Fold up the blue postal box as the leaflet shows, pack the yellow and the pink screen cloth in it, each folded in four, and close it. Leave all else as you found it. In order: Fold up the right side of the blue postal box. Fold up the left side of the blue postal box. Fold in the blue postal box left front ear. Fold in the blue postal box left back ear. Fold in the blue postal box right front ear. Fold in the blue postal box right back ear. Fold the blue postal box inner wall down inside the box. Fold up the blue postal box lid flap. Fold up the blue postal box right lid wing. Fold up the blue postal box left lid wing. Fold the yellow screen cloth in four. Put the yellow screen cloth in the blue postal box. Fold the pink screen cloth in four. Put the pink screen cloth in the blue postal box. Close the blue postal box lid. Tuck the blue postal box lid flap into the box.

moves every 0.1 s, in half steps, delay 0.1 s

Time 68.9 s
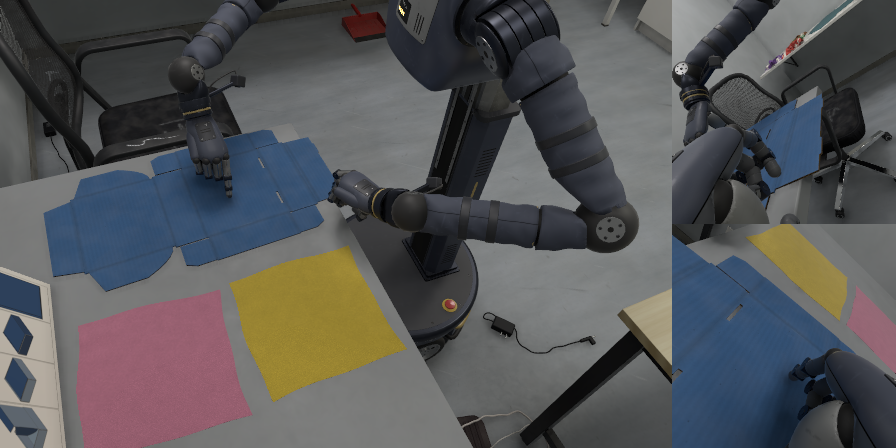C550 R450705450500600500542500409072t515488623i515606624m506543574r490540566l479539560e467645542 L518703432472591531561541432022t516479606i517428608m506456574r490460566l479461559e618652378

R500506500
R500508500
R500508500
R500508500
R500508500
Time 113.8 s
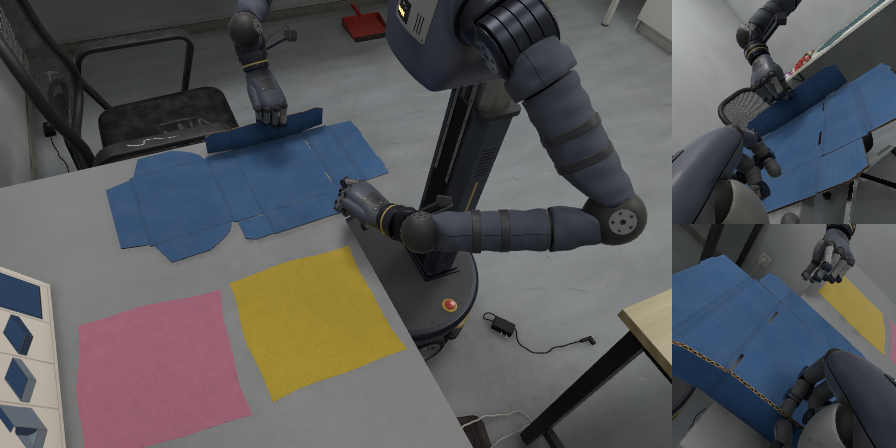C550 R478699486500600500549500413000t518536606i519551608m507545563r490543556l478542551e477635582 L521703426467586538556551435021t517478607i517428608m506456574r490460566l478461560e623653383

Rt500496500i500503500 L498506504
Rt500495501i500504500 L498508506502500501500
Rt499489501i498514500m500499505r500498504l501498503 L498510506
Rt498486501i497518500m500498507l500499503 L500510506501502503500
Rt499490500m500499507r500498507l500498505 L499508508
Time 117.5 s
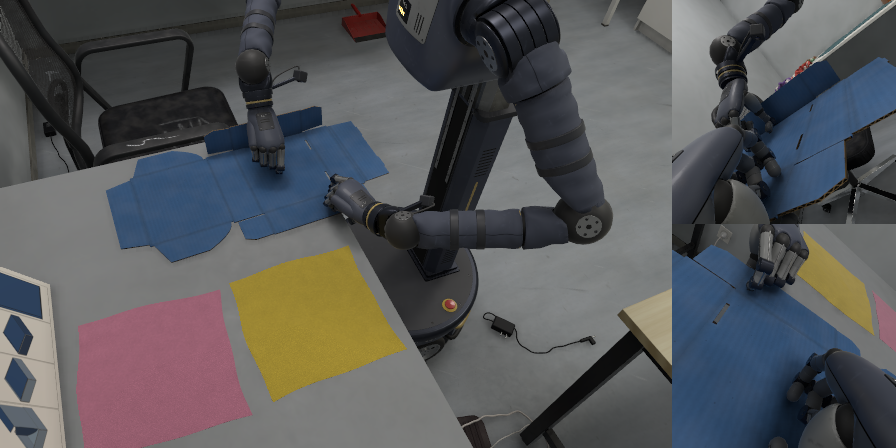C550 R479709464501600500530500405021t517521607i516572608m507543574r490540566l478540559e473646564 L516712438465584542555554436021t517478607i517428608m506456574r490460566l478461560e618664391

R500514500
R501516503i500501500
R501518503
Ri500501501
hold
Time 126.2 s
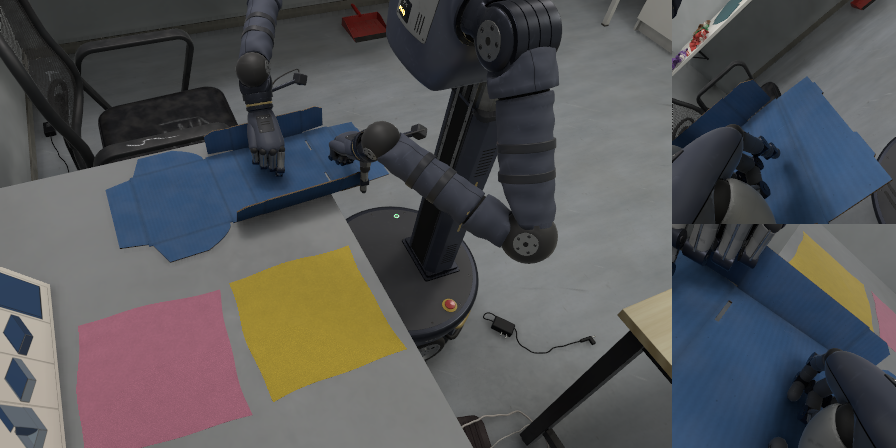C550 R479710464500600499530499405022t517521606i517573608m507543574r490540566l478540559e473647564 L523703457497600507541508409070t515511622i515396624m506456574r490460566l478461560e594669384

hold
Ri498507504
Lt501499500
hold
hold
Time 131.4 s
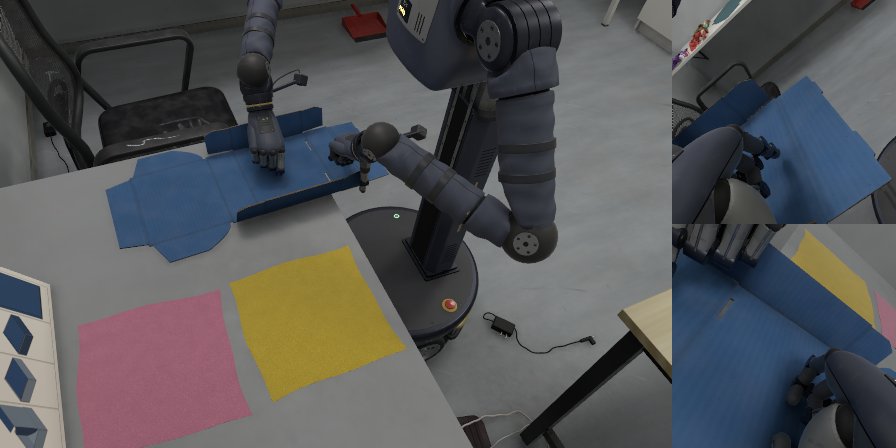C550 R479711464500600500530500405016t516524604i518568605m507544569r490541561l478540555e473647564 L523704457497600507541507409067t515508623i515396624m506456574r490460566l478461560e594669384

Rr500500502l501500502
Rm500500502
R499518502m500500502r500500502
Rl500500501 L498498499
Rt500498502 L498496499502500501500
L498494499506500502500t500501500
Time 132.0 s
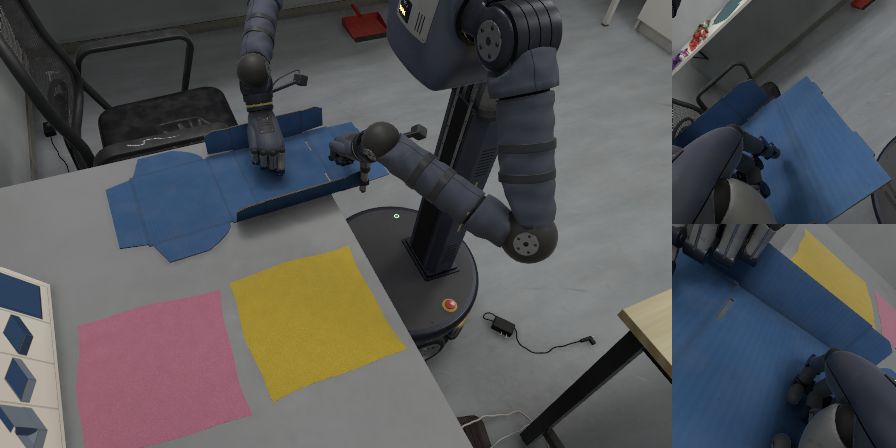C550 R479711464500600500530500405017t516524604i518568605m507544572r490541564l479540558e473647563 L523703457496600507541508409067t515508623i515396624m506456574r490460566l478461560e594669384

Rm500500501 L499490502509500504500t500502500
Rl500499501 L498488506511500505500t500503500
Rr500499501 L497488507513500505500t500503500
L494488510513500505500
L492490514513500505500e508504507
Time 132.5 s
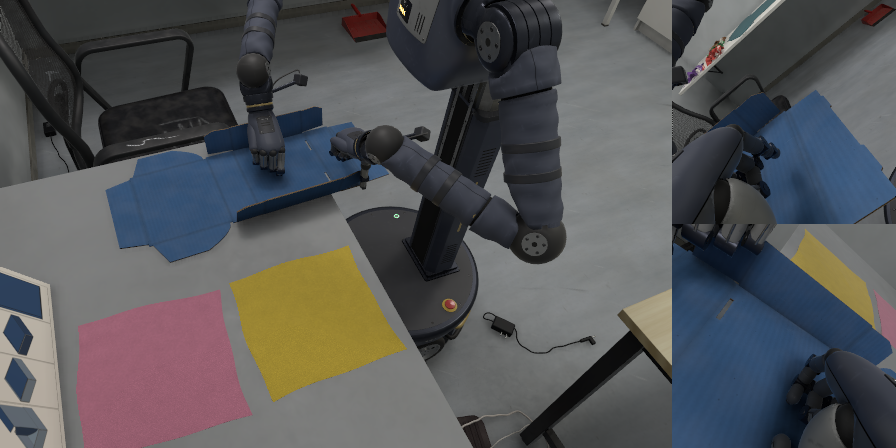C550 R479711464500600500530500405017t516524604i518568605m507544573r491540565l479539559e473647563 L522700459492598518541519411072t515513623i515396624m506456574r490460566l478461560e597667382

L491492518513500505500
L490492520511500505500
L487494523511502505500
L482496527509504504500t500498500
L479496526504506502500
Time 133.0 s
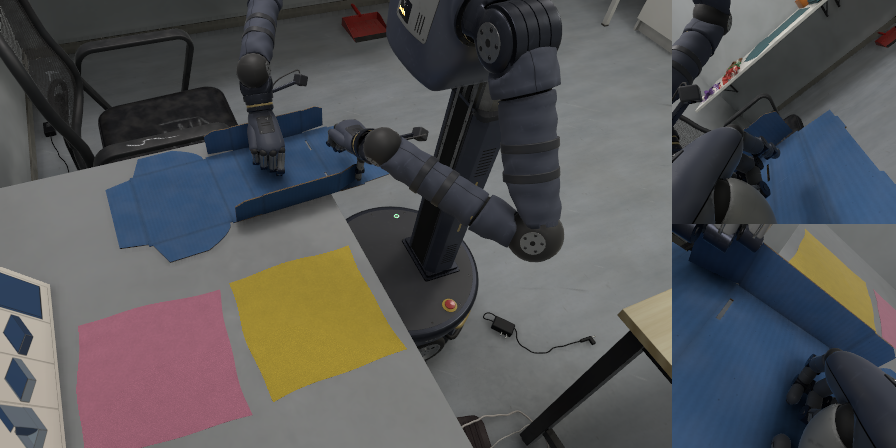C550 R479711464500600500530500405017t516524604i518568605m507544573r490540565l479539559e473647563 L519698466488595528538531413072t515513622i515396624m506456574r490460566l478461560e596670386

L476498523500508500500
L474498517498510499500
L478498513494512498500t499497501
L478498506494512498500t499496501
L476496501494512498500t499495501
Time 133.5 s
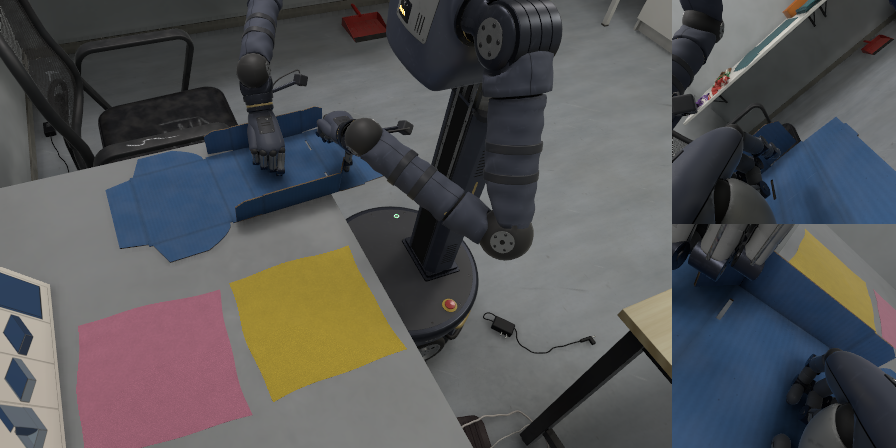C550 R479711464500600500530500405017t516524604i518568605m507544573r491540565l479539559e473647563 L514697470491596526530528409070t515511623i515396624m506456574r490460566l478461560e584674389

L474498496494512498500
L473498493494512498500
L476498490494512498500
L477500487494512498500t499500500
L481502484494512498500
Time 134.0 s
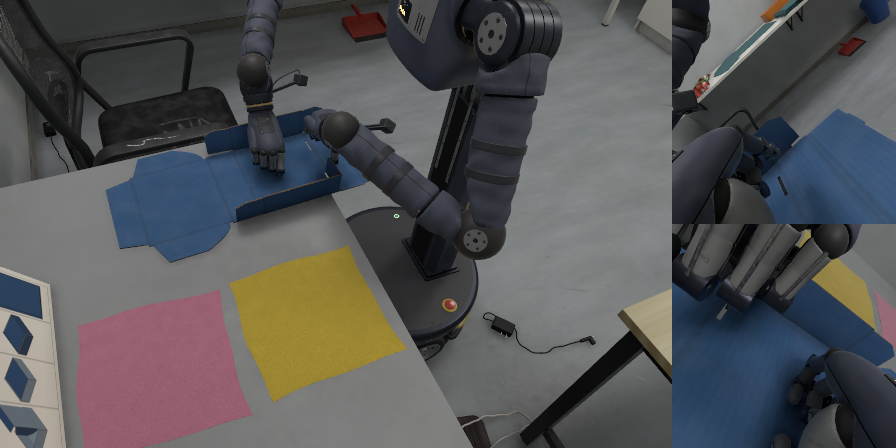C550 R479711464500600500530500405017t516524604i518568605m507544573r491540565l479539559e473647563 L508696468496598522519522404066t516508623i515396624m506456574r490460566l478461560e572674388

L483502482494512500500
L487504480494512500500
L489504478494512498500
L493504480494512498500
L496506483494510500500
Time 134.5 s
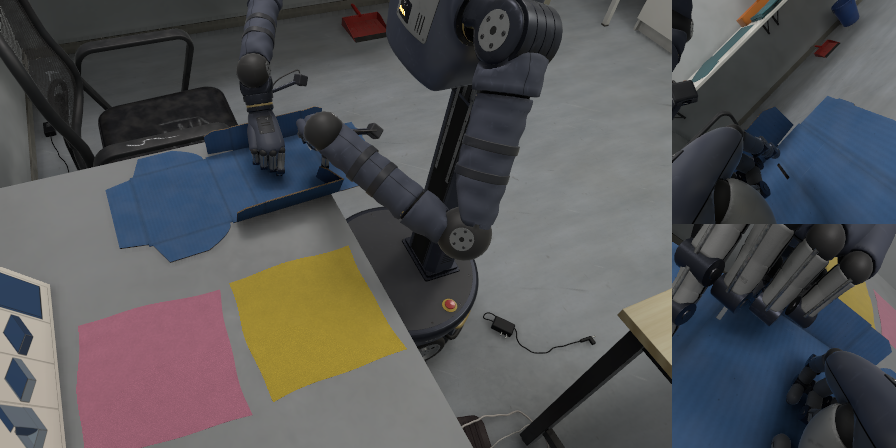C550 R479711464500600500530500405017t516524604i518568605m507544573r491540565l479539559e473647563 L505697463499599516509516402066t516507623i515396624m506456574r490460566l478461560e566671386

L496506488496508500500
L497506490498506499500
hold
hold
hold
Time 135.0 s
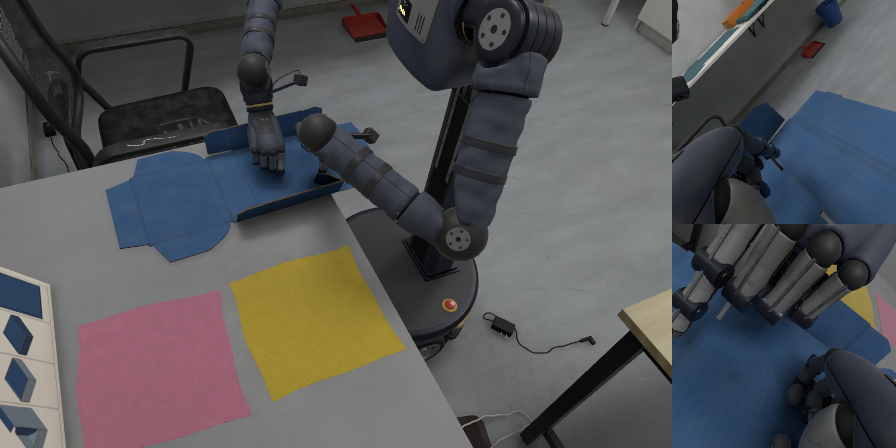C550 R479711464500600500530500405017t516524604i518568605m507544573r491540565l479539559e473647563 L505698461499599514504514401066t515507624i515396624m506456574r490460566l478461560e565671385

Lt500501500
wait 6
Lt501500499
hold
hold
hold
hold
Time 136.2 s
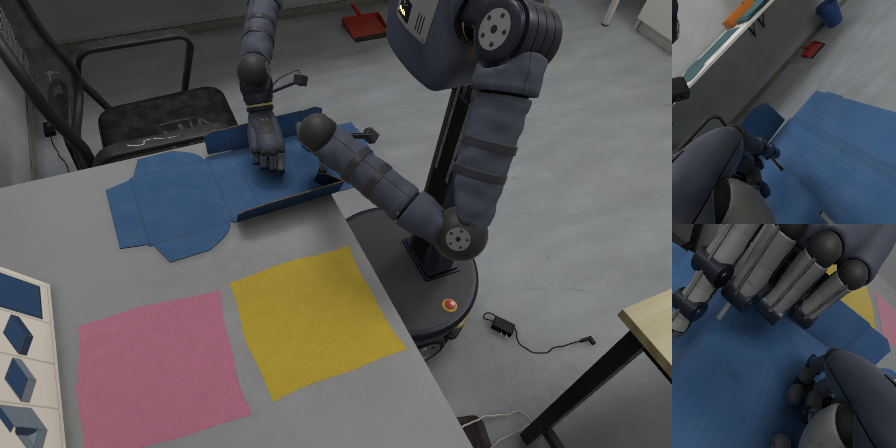C550 R479711464500600500530500405017t516524604i518568605m507544573r491540565l479539559e473647563 L505698461499599514504514401065t516507623i515396624m506456574r490460566l478461560e565671385

hold
hold
Lt499501500
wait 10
Lt499501500
hold
hold
hold
hold
hold
hold
hold
hold
hold
R501516503
R501514503
R501512503
hold
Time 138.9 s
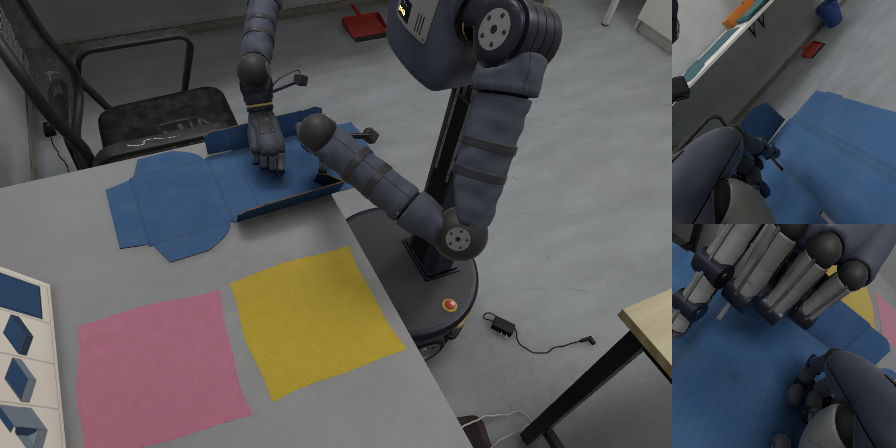C550 R479711464500600500530500405017t516524604i517568605m507544573r490540565l479539559e473647563 L505698461500599514504514401066t516507623i515396624m506456574r490460566l478461560e565671385

R499510502
hold
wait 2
L501492503
L504482506
L505468504500498500500
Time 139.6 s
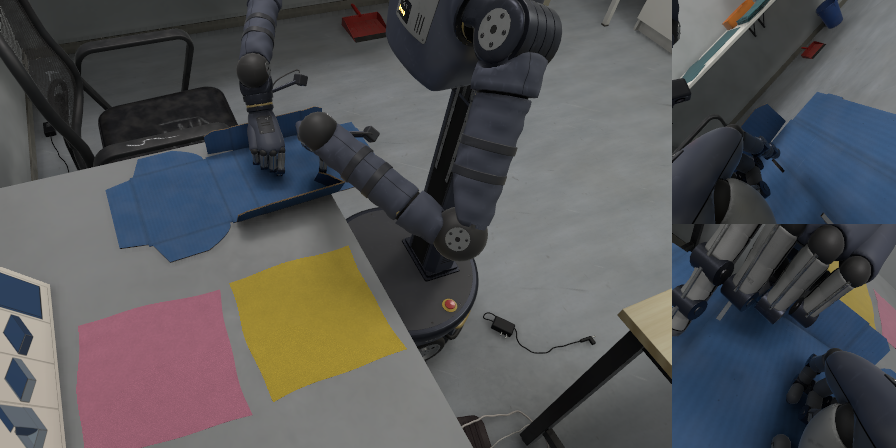C550 R479711464500600500530500405018t516524604i517569606m507544573r491540565l479539559e473647563 L505696462499599514504514401066t515507623i515396624m506456574r490460566l478461560e564670385

L507456499500494500500
L509452489503488499500e511496489
L509454478504482500500t499502500
L507468462504478500500t499504500
L499482448506476500500t500504500
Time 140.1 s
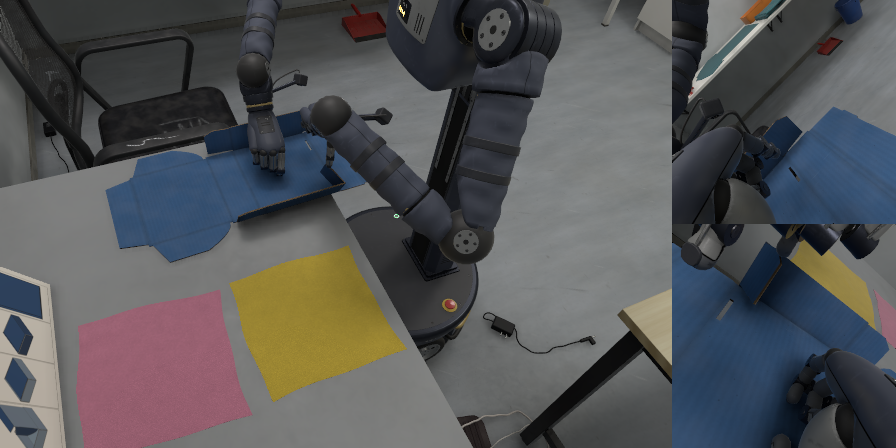C550 R479711464500600500530500405018t516524604i517569606m507544573r491540565l479539559e473647563 L507684457497599516518517403069t515510623i515396624m506456574r490460566l478461560e569668381

L492490441506476502500
L484494438506478502500
L477498445504478502500
L471502454504478502500
L464502455504478502500
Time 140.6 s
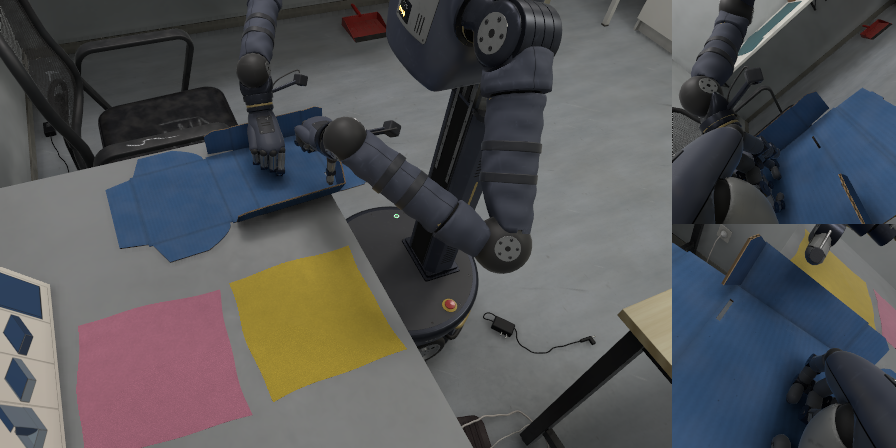C550 R479711464500600500530500405018t516524605i517569606m507544573r490540565l479539559e473647563 L503683442491598520538522410071t515512623i515396624m506456574r490460566l478461560e580663374

L458502455504480502500
L451504456504480502500
L444504456502478501500
L444504458502478501500
L442504461503480503500e483510510
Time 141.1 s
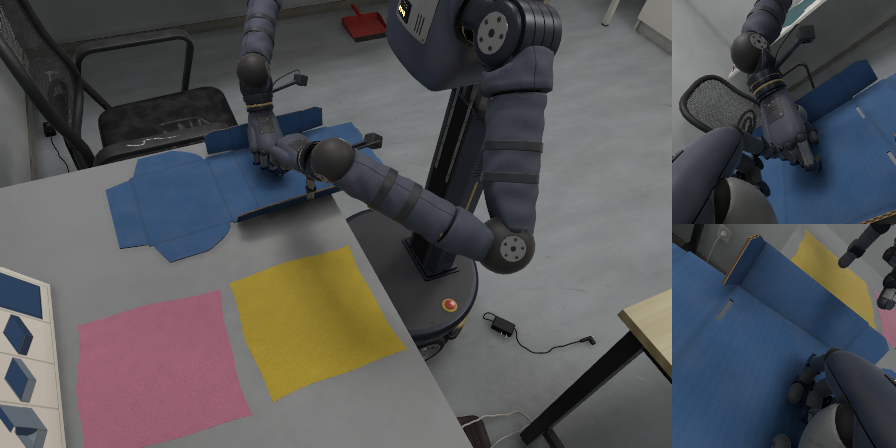C550 R479711464500600500530500405018t516524605i517569606m507544573r491540565l479539559e473647563 L489683430486597521555525420071t515512623i515396624m506456574r490460566l478461560e578662374

L441504465503480503500e480512513
L442506468503478503500
R498510504500500500500 L439508475503478503500
L434510482503478503500
L434514488503476503500
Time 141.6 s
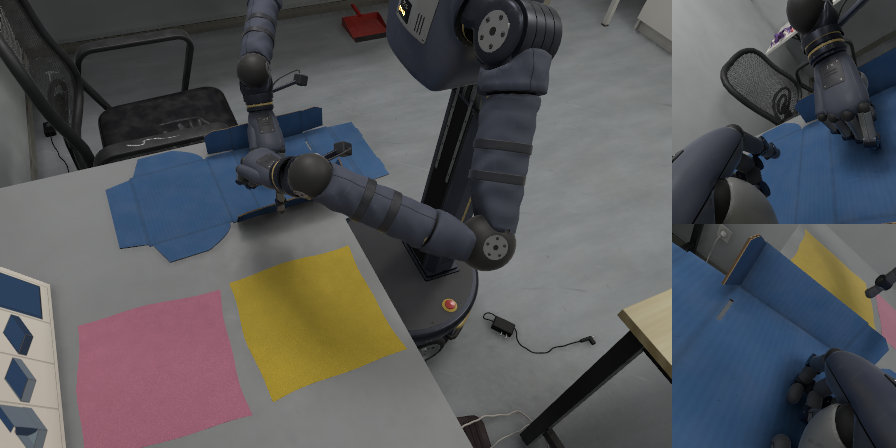C550 R479711464500600499530499405018t516524605i517569606m507544573r491540565l479539559e473647564 L472685422479596521569529434071t515512623i515396624m506456574r490460566l478461560e571666378

L438518494502476505500
L451526499502480505500
L464534503502484505500
L475544503501486503500
L484550502501490503500
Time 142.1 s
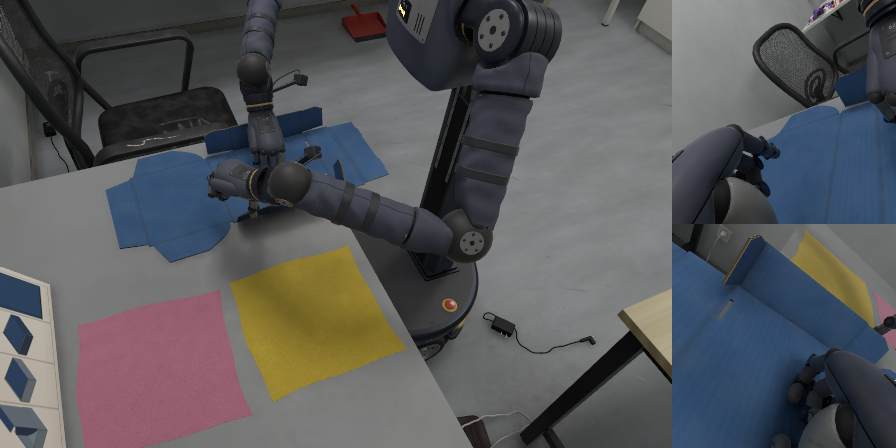C550 R479711464500600499530499405018t516524605i517569606m507544573r491540565l479539559e473647564 L459693422473594519579533448071t515512623i515396624m506456574r490460566l478461560e566671385

L490542503501494503500
L495530502499496502500
L499516502
L499504502
hold
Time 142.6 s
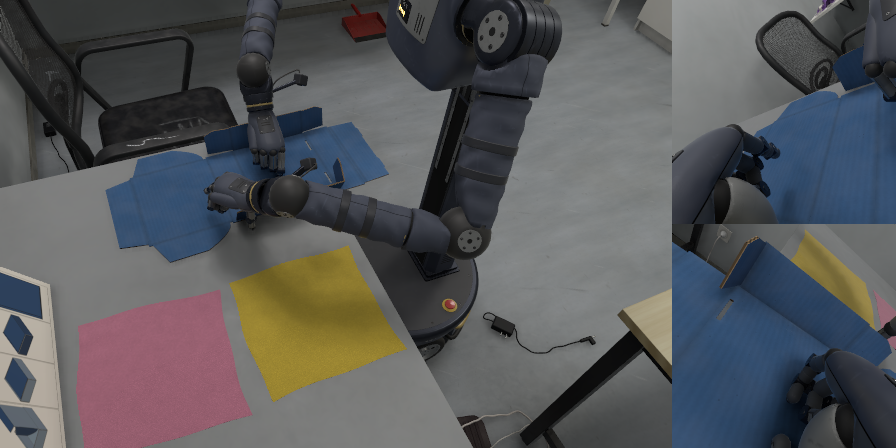C550 R479711464500600499530499405018t516524605i517569606m507544573r491540565l479539559e473647564 L458700422471594518580534450071t515512623i515396624m506456574r490460566l478461560e567673388

hold
L496498505500498500500
L492496510
L488494514500496500500
L482492517501494498500
L480496522499492497500
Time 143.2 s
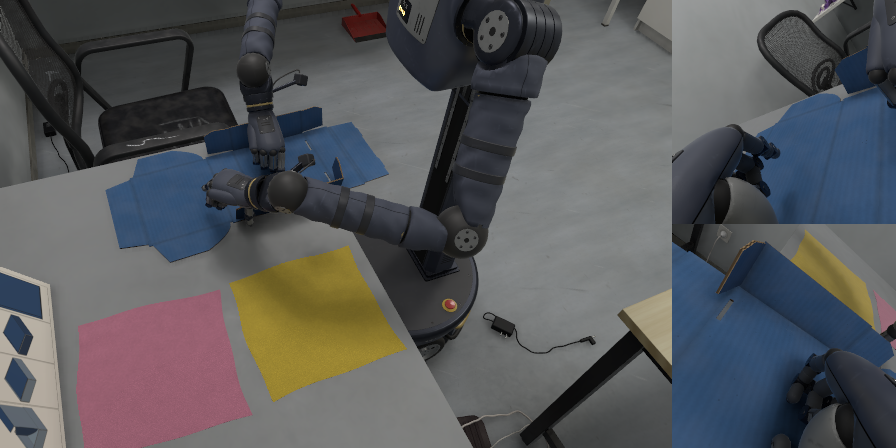C550 R479711464500600499530499405018t516524605i517569606m507544573r491540565l479539559e473647564 L456698425471594518581534452071t515512623i515396624m506456574r490460566l478461560e565674390

L482500523498490495500
L485504520497490492500
L485504516495490491500
L488502514495488491500
L490502513497488492500
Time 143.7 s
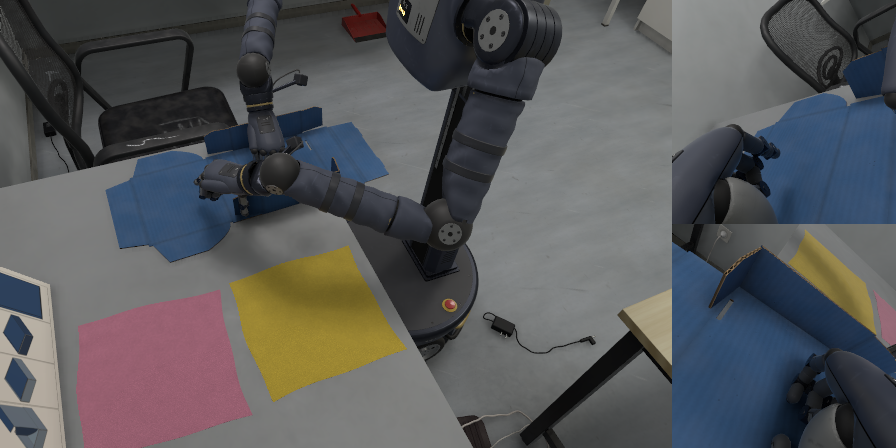C550 R479711464500600500530499405018t516524605i517569606m507544573r491540565l479539559e473647564 L452699430475596512587528459072t515513623i515396624m506456574r490460566l478461560e560676396

L494504510497490492500
L494504509497490492500
L494502510497488492500
L495500511497488492500t501499500
L497500512495490491500
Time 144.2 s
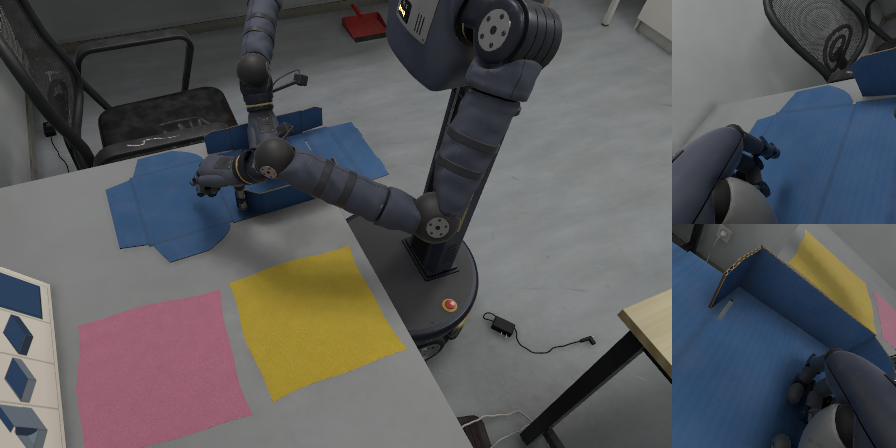C550 R479711464500600500530499405018t516524605i517569606m507544573r491540565l479539559e473647564 L451699433481598507593520468071t514513623i515396624m506456574r490460566l478461560e556677402

L499500513496490490500t502499500
L503500510497488490500
L507500509497488492500
L511498509497488492500t502501500
L516496509499488493500
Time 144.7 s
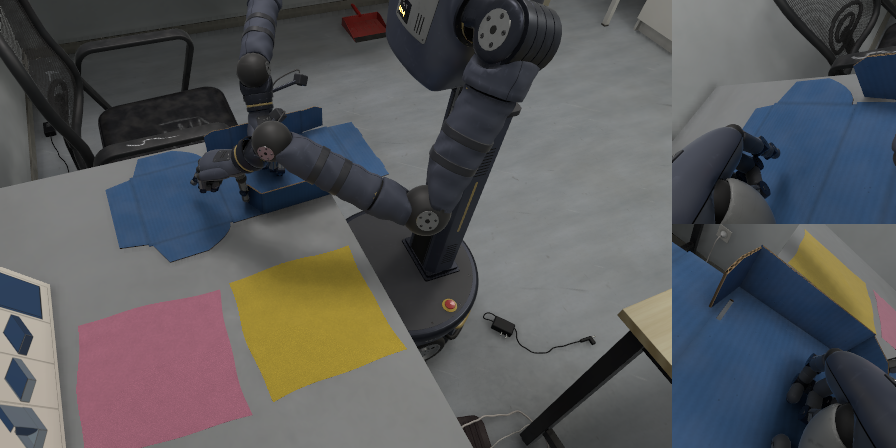C550 R479711464500600499530499405018t516524605i517569606m507544573r491540565l479539559e473647564 L452699435489599503597512478070t515511623i515396624m506456574r490460566l478461560e554678406

L520494508499488493500t502501500e504504506
L525494508499488493500e507502503
L531496504499488493500e516506504
L534498501500488496500t502502499
L534500496499490497500
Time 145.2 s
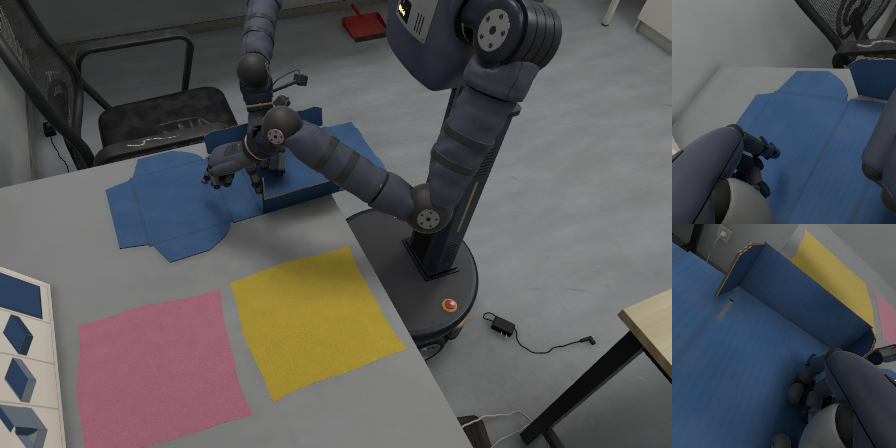C550 R479711464500600499530499405018t516524605i517569606m507544573r491540565l479539559e473647564 L460698437494600501599506489069t516511623i515396624m506456574r490460566l478461560e557680408

L533502492501492498500
L531504489501494498500t501501499
L524506488500496500500t501499500
L518508492t500498500
L510506496500498500500t499498500
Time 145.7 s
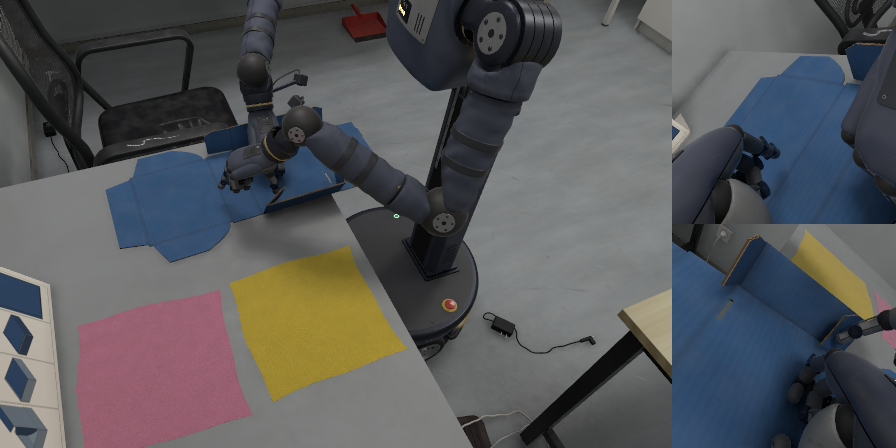C550 R479711464500600499530499405018t516524605i517569606m507544573r491540565l479539559e473647564 L468698434494600501600506495068t518509623i515396624m506456574r490460566l478461560e565681407

L504504495
L501502498t498499500
Lt497499500
Lt499499500
Lt503501500
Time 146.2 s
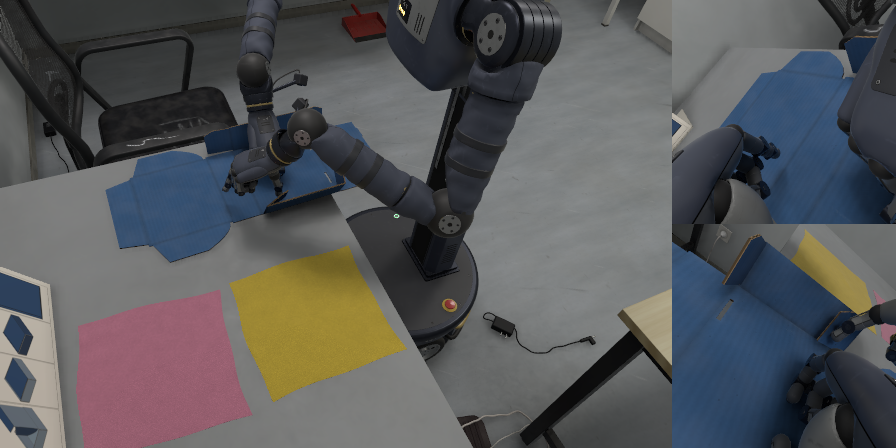C550 R479711464500600499530499405018t516524605i517569606m507544573r491540565l479539559e473647564 L469699434495600501600505496065t516507623i515396624m506456574r490460566l478461560e566681407

hold
Lt502502500
hold
hold
Lt499501499
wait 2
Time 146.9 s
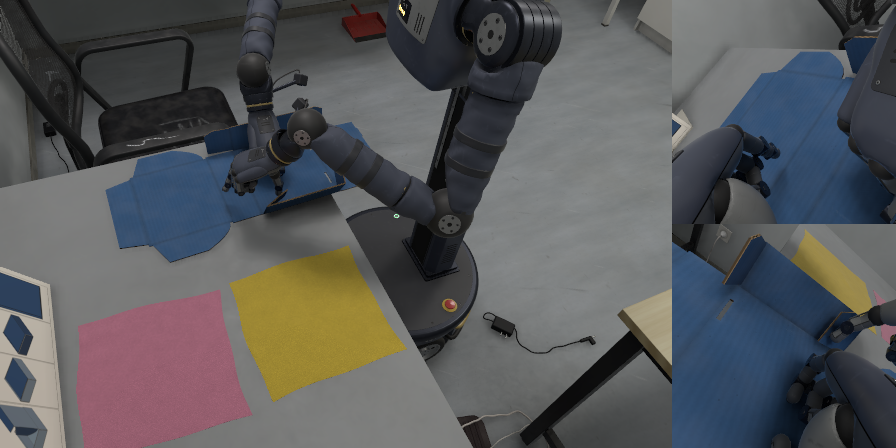C550 R479711464500600499530499405018t516524605i517569606m507544573r490540565l479539559e473647564 L469699434495600501600505496066t519508623i515396624m506456574r490460566l478461560e566681407

Lt499501500
hold
hold
Lt498500500
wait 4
Lt498501500
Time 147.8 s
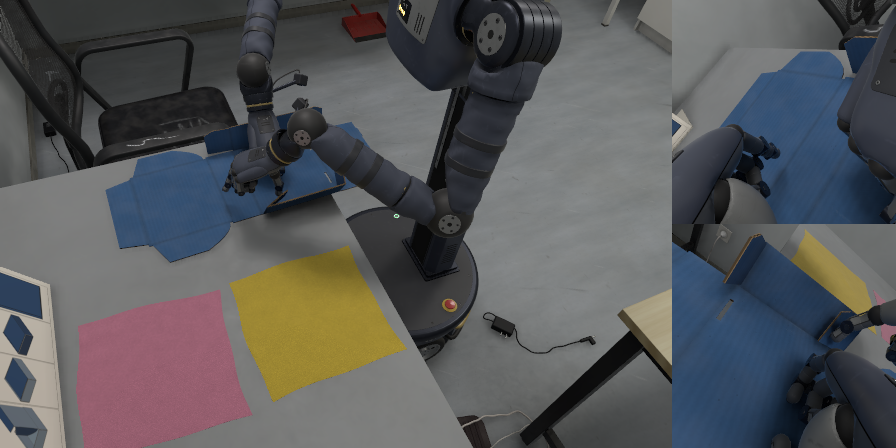C550 R479711464500600499530499405018t516524605i517569606m507544573r491540565l479539559e473647564 L469699434495600501600505496066t518507623i515396624m506456574r490460566l478461560e566681407

hold
hold
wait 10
Lt498500500
hold
hold
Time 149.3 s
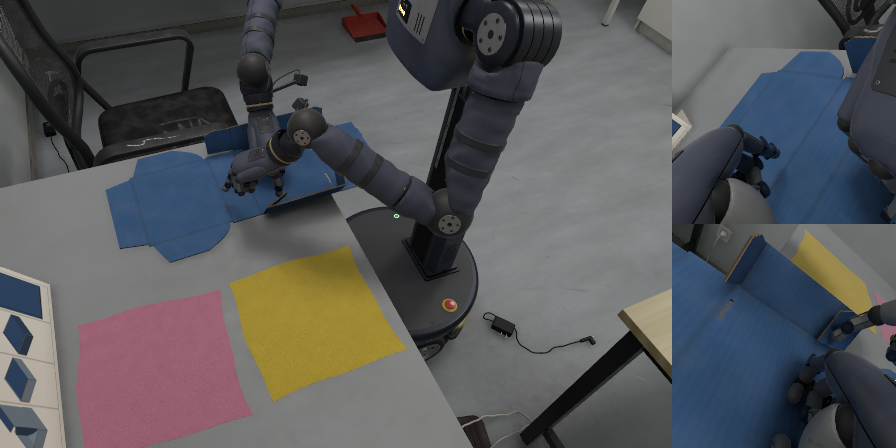C550 R479711464500600499530499405018t516524605i517569606m507544573r491540565l479539559e473647564 L469699434495600501600505496066t516507623i515396624m506456574r490460566l478461560e566681407

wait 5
L496494498
L494488500
L493478501t500501499
L495470502
L498464499499506497500
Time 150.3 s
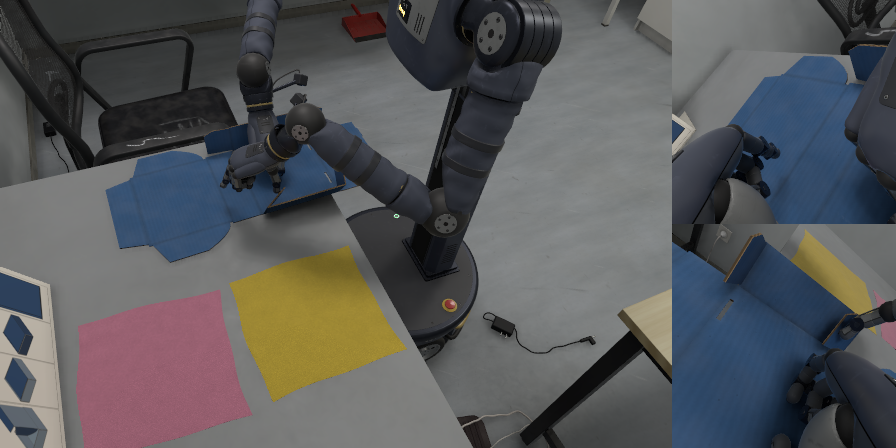C550 R479711464500600499530499405018t516524605i517569606m507544573r491540565l479539559e473647564 L468694434495600501600505496066t516507623i515396624m506456574r490460566l478461560e563681407

L502464496499512493500
R499510502 L504466495500514494500t499503501
L505470493500512496500t499504501
L507480494500510496500
L506488496500506496500t500501500
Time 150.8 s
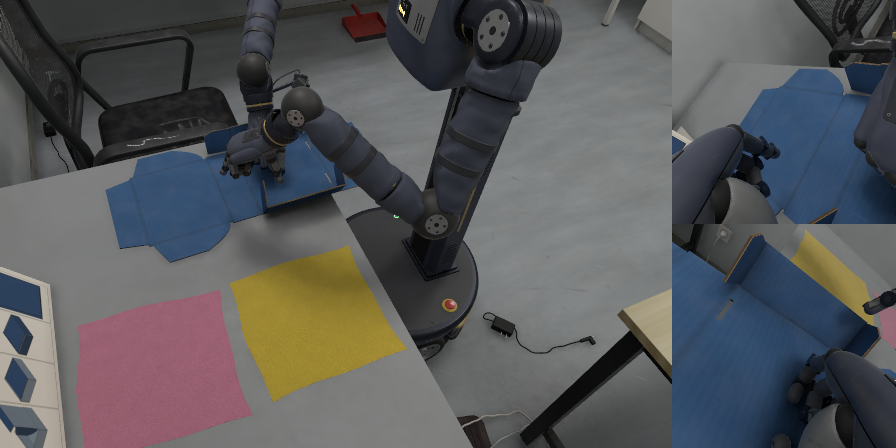C550 R479711464500600499530499405018t516524605i517569606m507544573r491540565l479539559e473647564 L470686433499600500599501485070t515512623i515396624m506456574r490460566l478461560e557678403

L502494496
hold
hold
hold
hold
R498504504t501497504i499505505 L503500499501504498500
